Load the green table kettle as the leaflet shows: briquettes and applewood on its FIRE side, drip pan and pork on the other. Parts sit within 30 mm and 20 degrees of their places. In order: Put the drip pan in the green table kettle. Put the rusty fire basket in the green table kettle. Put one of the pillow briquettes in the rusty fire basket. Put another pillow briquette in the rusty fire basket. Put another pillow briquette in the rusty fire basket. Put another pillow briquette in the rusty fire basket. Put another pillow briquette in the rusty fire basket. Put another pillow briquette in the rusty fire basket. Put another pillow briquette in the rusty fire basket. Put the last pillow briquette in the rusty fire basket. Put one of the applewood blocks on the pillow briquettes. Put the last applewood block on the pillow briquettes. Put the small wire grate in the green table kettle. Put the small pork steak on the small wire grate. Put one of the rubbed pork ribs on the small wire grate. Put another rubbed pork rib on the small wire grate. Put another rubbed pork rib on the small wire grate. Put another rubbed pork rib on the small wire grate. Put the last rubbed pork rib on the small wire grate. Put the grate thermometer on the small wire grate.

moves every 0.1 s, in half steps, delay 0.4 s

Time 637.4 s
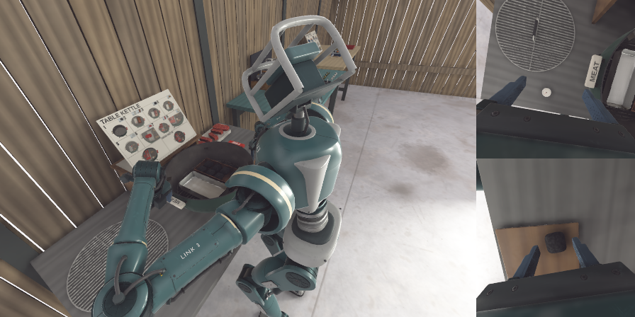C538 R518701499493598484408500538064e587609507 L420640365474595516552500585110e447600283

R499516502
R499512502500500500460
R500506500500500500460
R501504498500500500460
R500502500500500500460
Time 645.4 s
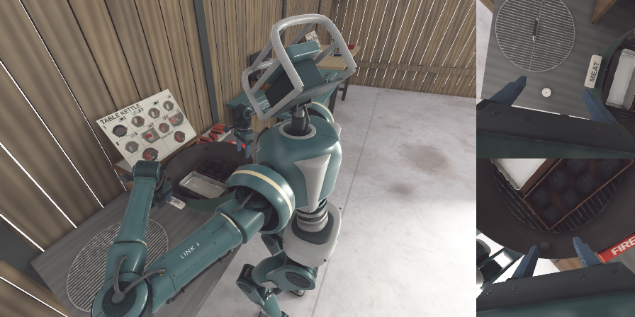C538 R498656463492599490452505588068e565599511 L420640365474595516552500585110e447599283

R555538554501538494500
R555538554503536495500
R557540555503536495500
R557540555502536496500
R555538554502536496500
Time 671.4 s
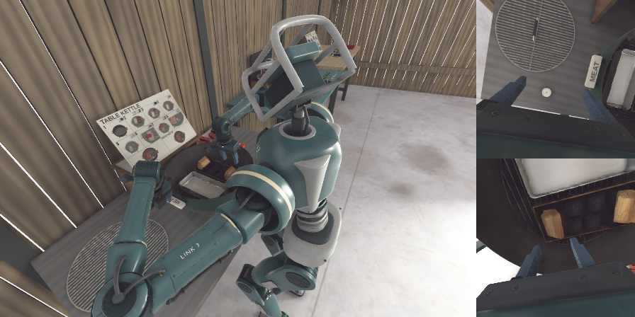C538 R481658451508599515416499555057e525599501 L420640365474595516552500585110e447600283

R537468585501512521500
R537468585499510520500
R535466584499510520500
R532468578499510520500
R528474567500510518500
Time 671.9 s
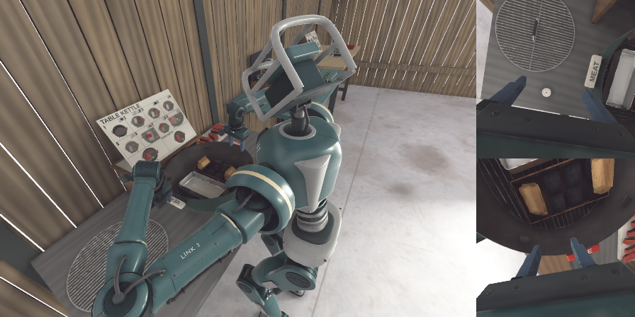C538 R489651468494599515422486561057e551597510 L420640365474595516552500585110e447600283

R521482547499506511500
R513490527499504506500
R505496512
hold
hold
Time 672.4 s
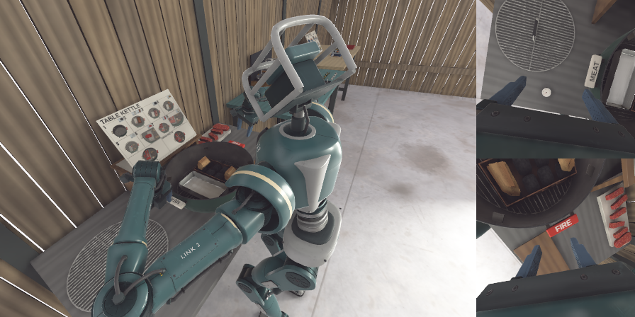C538 R498642491476596516433472569057e581599509 L420640365474595516552500585110e447600283

hold
L497502501500496500460
L496504500503492499460
L488510501505484496460
L480514499507474495460
L476518499509468496460
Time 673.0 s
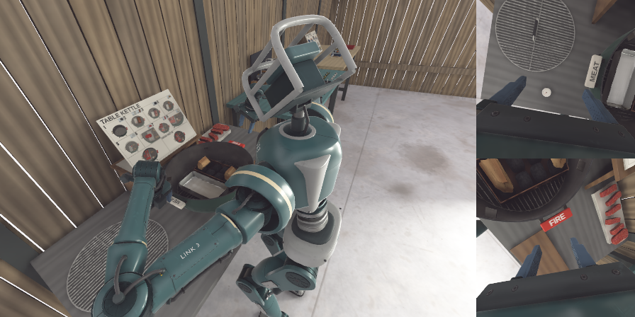C538 R500640495474595516435471570057e586600508 L420640365474595516552500585109e447600283

L473520500509464496463
L473522500510464494500
L472522501510464494500
L472520501510464494500
L473520500510462494500
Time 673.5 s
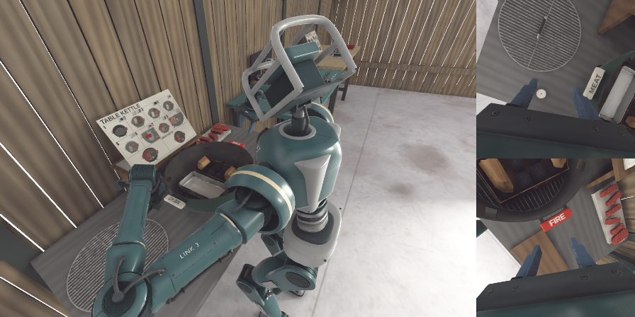C538 R500640495474595516435471570057e586600508 L416644365474595516533493594065e446601283

L471520499510462494500
L471520499510464494500
L473520500510464494500
L472520501509464496500
L472520501509462496500
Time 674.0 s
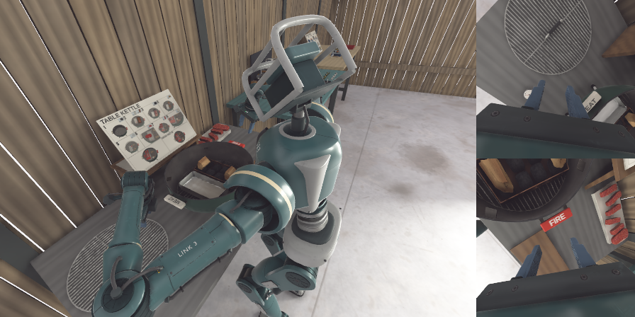C538 R500640495474595516435471570057e586600508 L408649365474595516498483599041e445602285

L473520500512462495500
L473522500512464495500
L473520500510464494500
L473520500510464494500
L473520500510464494500e491496509
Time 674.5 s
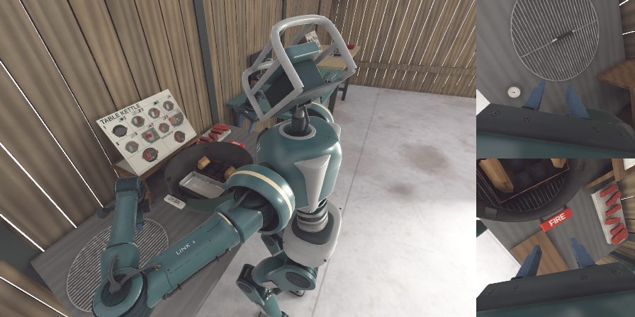C538 R500640495474595516435471570057e586600508 L401654365474595516468476592041e443604287

Re500494500 L473520500510462494500e490500511
L470518500510462494500e492506511
L473522500510464494500e492506511
L473522500509464496500
L472520501509462496500
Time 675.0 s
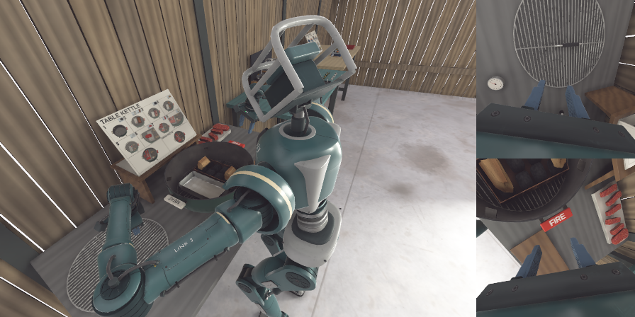C538 R500640495474595516435471570057e586600508 L393660365474595516435470570041e441605289

L472520501510462494500
L471520499510464494500
L473520500510464494500
L473520500511464497500
L473520500511464497500
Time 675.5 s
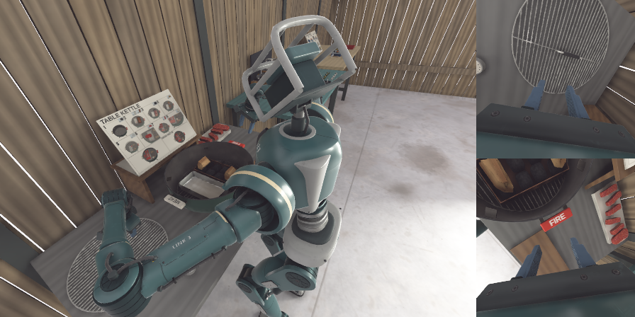C538 R500640495474595516435471570057e586599508 L386665365474595516415470544041e439607292

L473520500510464494500
L472520501510462494500
L470522500510462494500
L473522500510464494500
L473520500510464494500
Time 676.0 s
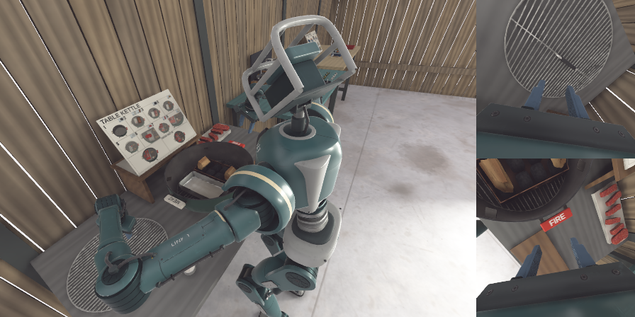C538 R500640495474595516435471570057e586599508 L379671365474595516405472510041e437609296

L473520500509462496500
L471520499509462496500
L472520501510464494500
L473520500510464494500
L473520500509464496500
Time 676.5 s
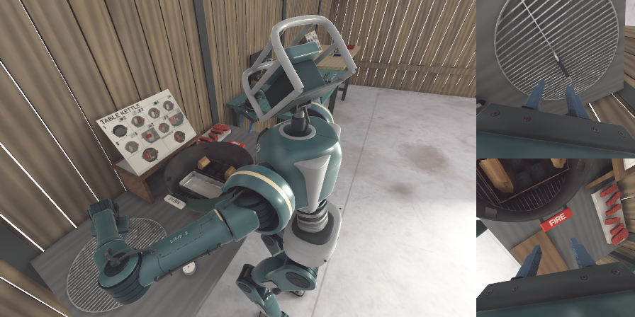C538 R500640495474595516435471570057e586599508 L371677365474595516407480471041e435612301

L471520499509462496500
L472520501510462494500
L473522500510464494500
L473522500509466496500
L478524500508470497500
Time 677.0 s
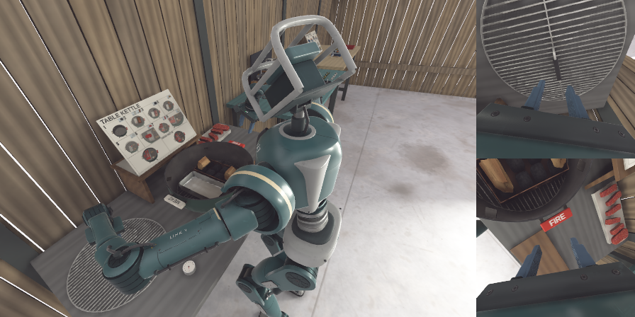C538 R500640495474595516435471570057e586599508 L363682365474595516421489439041e433615306

L482524500506476497500
L489522499504486497500
L495514502502494501500
L498508499
L500502500
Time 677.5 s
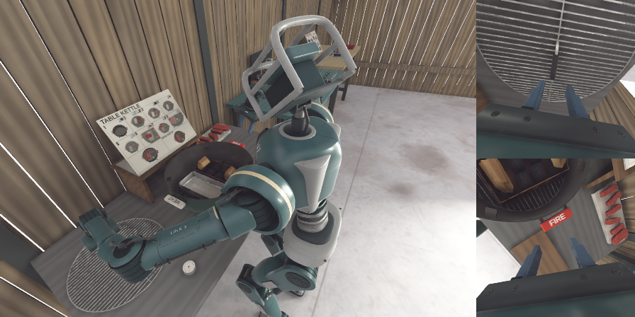C538 R500640495474595516435471570057e586599508 L357688365474595516444498417041e431619313

L500500500500500500500
L500500500
hold
L504506502e500498500
L507514504e499498502
L511524506501498498500
L511532508
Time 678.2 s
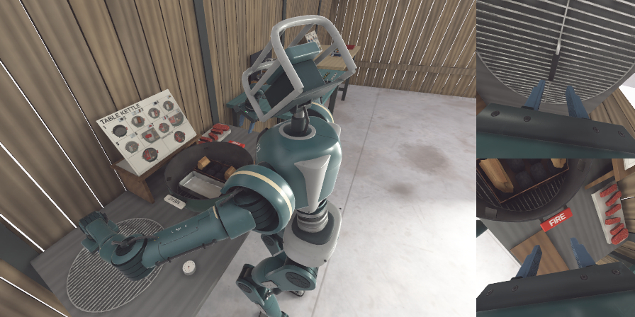C538 R500640495474595516435471570057e586599508 L355691365473595516448500415041e430621315

L511532506
L504526505
L502524501
L500524500
L500522500
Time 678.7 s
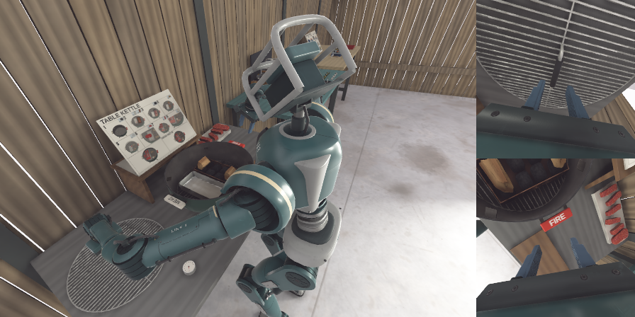C538 R500640495474595516435471570057e586599508 L357696366474595516449501414041e431622316

L500520500
L500516500
L500510500500500500460
L500506500
L500504500
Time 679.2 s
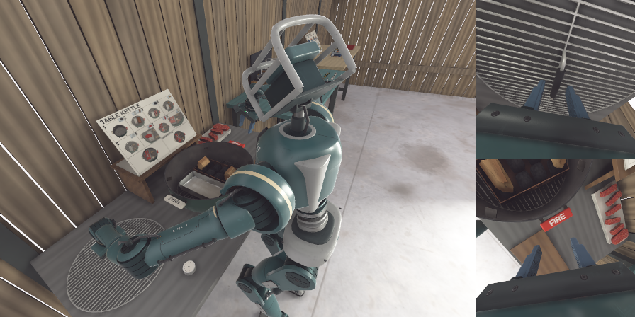C538 R500640495474595516435471570057e586599508 L358702367474595516449501414041e431625318

hold
hold
hold
hold
hold
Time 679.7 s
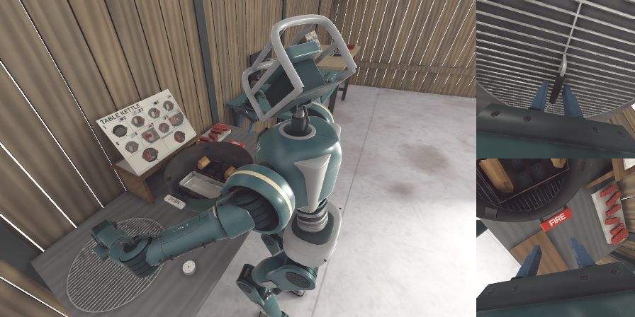C538 R500640495474595516435471570057e586599508 L358705367474595516449501414024e431626320

L502492501
L502482501
L497458501
L496434500
L497416501
L500410500
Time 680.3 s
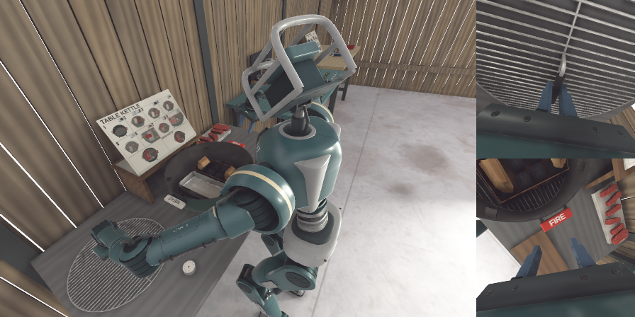C538 R500640495474595516435471570057e586599508 L358705367474595516449501414014e431626319

L502410501
L504412502
L511414506
L519416510
L526416511
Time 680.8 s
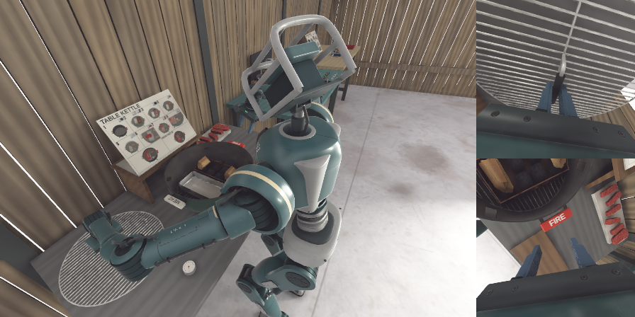C538 R500640495474595516435471570057e586599508 L358689367474595516449501414014e430619314

L528416512
L526414511
L523412512
L525414513
L533426515e502470492
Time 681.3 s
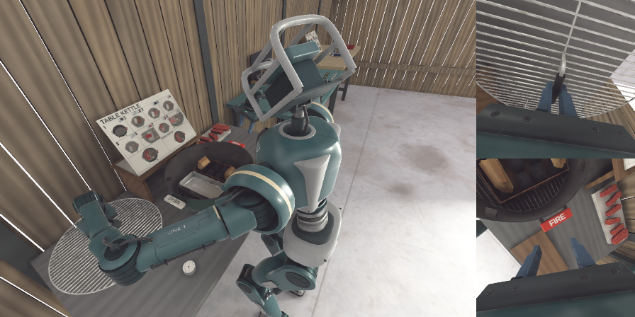C538 R500640495474595516435471570057e586599508 L362668368474595516449501414014e431611308

L547444522
L562462528
L573478534
L575484537
L579490539500502500500
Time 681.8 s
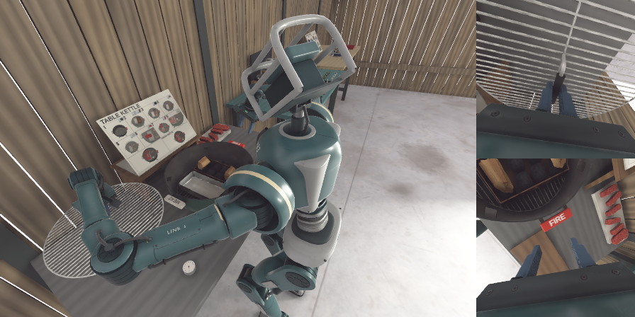C538 R500640495474595516435471570057e586599508 L368648371474595516448500414014e432603306

L580492542
L579492544
L575492546e492492519
L573492550500502500500e490490524
L572494551e487492534
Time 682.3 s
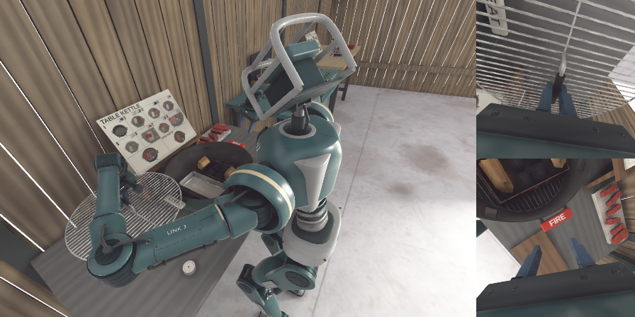C538 R500640495474595516435471570057e586598508 L388642380474595516449500414014e433601304

L571496553e485496542
L569498554500502500500e485494551
L567498558e485496555
L564498558e486494561
L562498562e488492566
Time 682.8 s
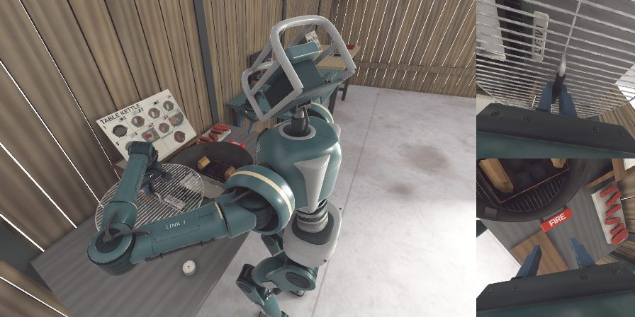C538 R500640495474595516435471570057e586599508 L408641392474595516448500414014e430600310

L560498563502504501500
L558496566
R500500500 L555498567
L554498569
L554498569
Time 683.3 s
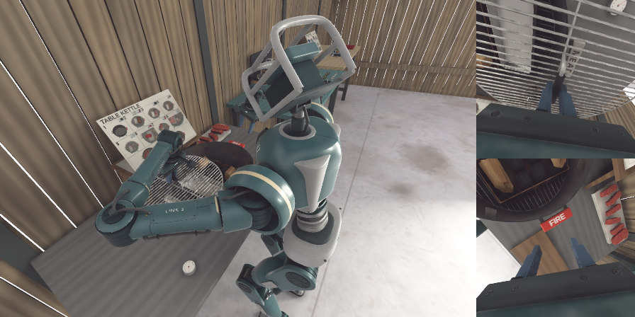C538 R500640495474595516435471570057e586599508 L425642408474595516448500415014e426599326

L551498570
L549498571500502500500
L547502570
L545506564
L537512551
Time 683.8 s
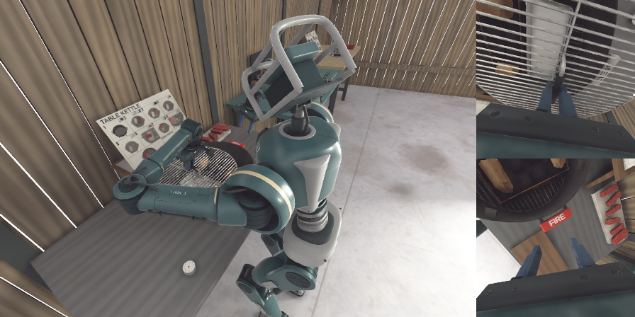C538 R500640495474595516435471570057e586599508 L440642426474595516447500415014e427598348

L526518536
L512518520
L505514507
hold
L503498499
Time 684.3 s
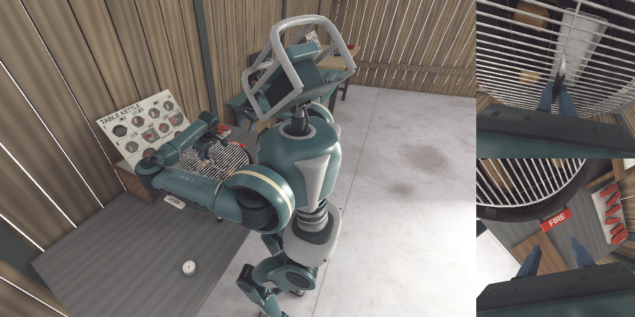C538 R500640495474595516435471570057e586599508 L452644443474595516446499416014e433599368

hold
hold
L502502501500502500500
L505508503
L505516503
L504520502502500501500
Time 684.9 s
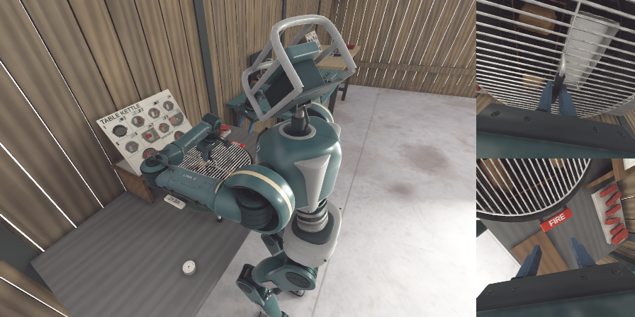C538 R500640495474595516435471570057e586599508 L453648446474595516446500416014e434600370

L502522501
L501522498
L500520500
L500520500
L503514499
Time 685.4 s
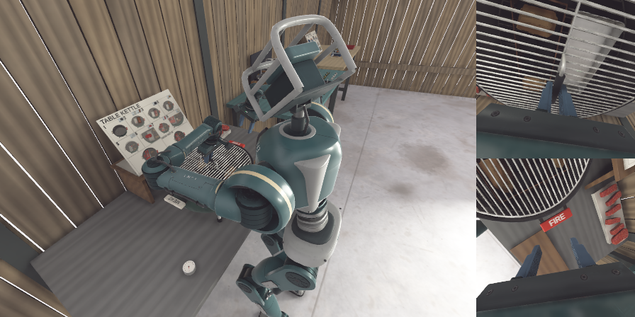C538 R500640495474595516435471570057e586599508 L454652447474595517445500416014e434603371

L503508499
hold
hold
hold
L500496500500500500500
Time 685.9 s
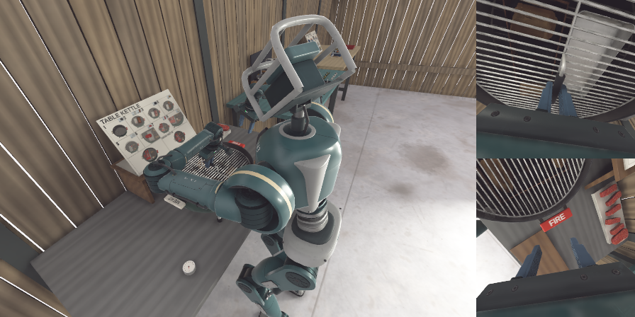C538 R500640495474595516435471570057e586599508 L454659447474595517445500416014e434606371

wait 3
R500490500 L500500500500500500520
R500476500
R500452500 L500494500
R500430500 L501486498
R500418500 L498468495
R501422498 L495452488
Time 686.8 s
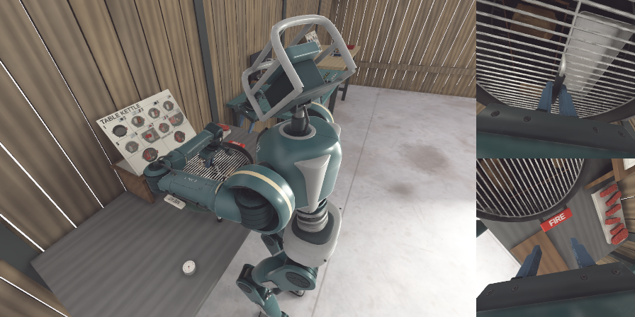C538 R500639495474595516435471570057e586599508 L454659447474595517445500416014e434606371

R500442500 L486444470
R500466500 L478446448
R500486500 L467454424
L461462410
L459466402
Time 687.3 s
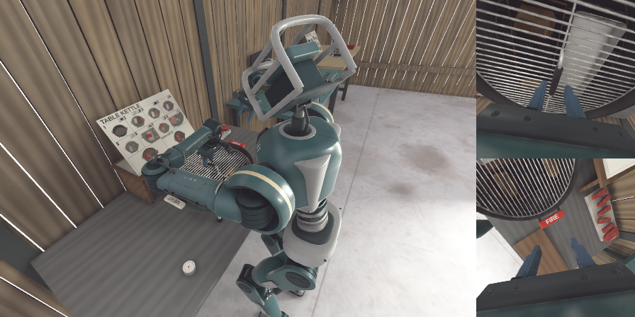C538 R500622495474595516435471570057e582595508 L454652446474595517445500416034e433603370

L460466400
L460466400498498499500
L458466399
L457466401
L457466401
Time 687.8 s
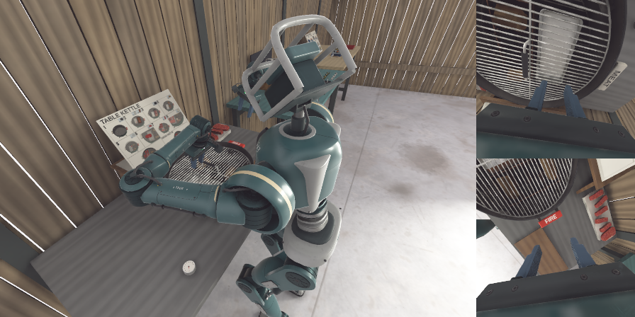C538 R500617495474595516435471570057e581593508 L445640426474595517445500416034e427598349

L458466399
L458466399500498500500e535496390
L459466402e542494398
L458466403
L461470410497498501500
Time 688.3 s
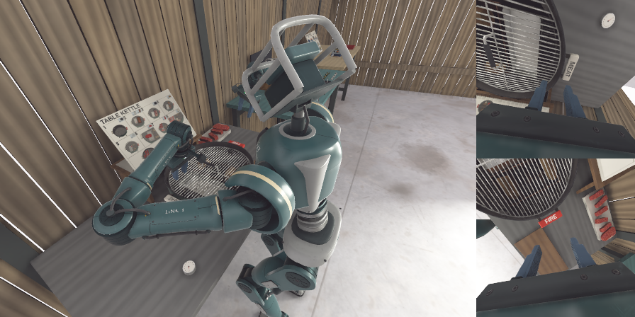C538 R500618495474595516435471570057e581593509 L435632402474595517446500416034e428596320

L467474422
L477482445
L487490468
L496494487
L497498496
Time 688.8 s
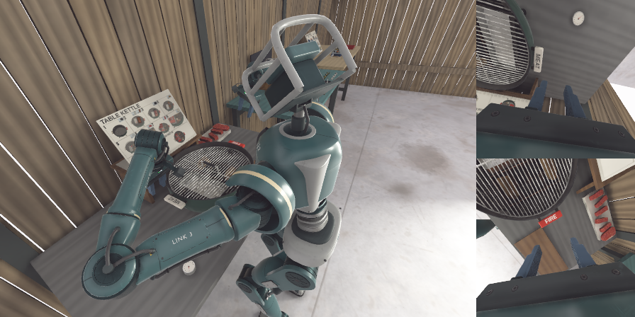C538 R500618495474595516435471570057e581593509 L423622373474595517447500415034e439596293

hold
hold
hold
B498498503
B495495509
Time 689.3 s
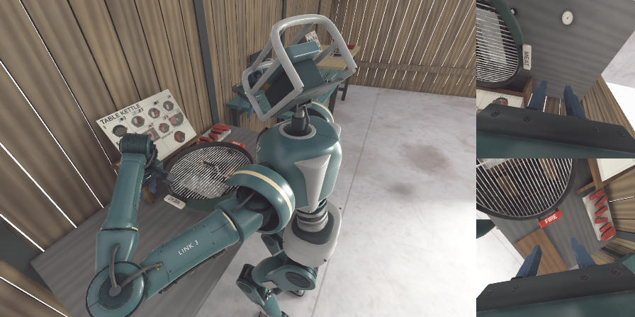C538 R500618495474595516435471570057e581593509 L420619365473595517447500415034e443597287

B491492516
B488488522
B485485528
B482481534
B478478540
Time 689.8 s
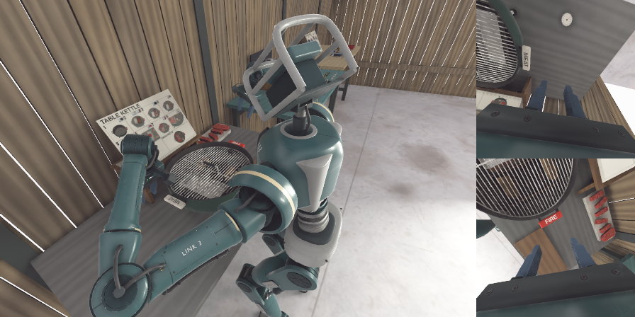C538 R500618494474595515434471569057e580593509 L422619363473595516449500414034e445597287

B476475546
B473473551
B471470555
B469467559
B467464563
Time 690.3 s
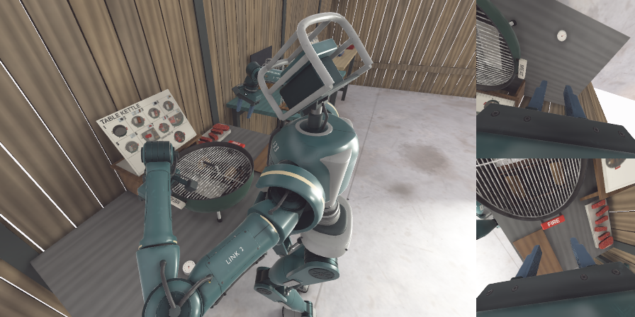C538 R499618492472595512426471561057e577593516 L438619352471595512460500409034e468597279

B465462567
B464461570
B463460572
B462459574
B461458575
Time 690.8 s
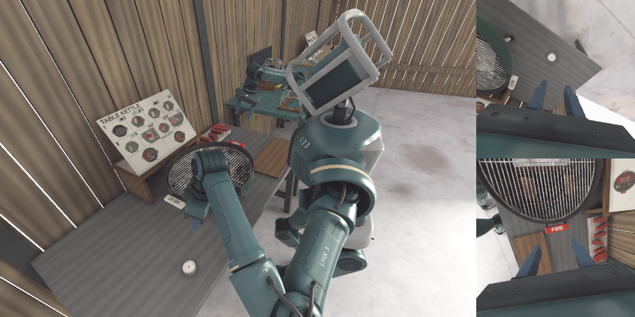C538 R498618487470595506415471543057e570593527 L469619337469595506480500402034e512597273

B461457576
B461457576
B461458576
B461459575
B462459573
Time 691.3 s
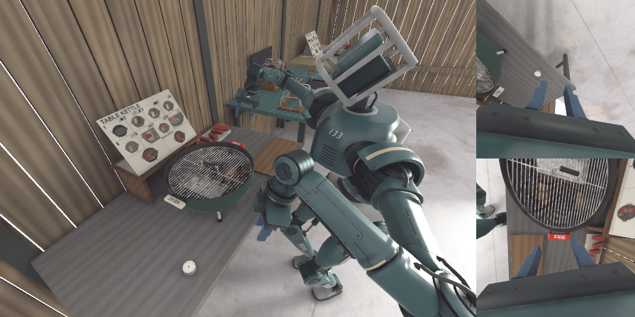C538 R499617480470595498406471519057e557593538 L511619328469595497508500400034e569597278

B463460571
B465462568
B466464565
B468466561
L500500500 B470468557
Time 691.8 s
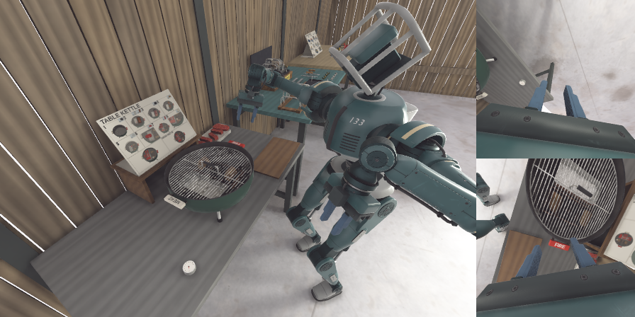C538 R501617474472595489405471492057e541593546 L555619331470595489535500406034e625597299

B473471553
B475474548
B477477542
B480480537
B483483531
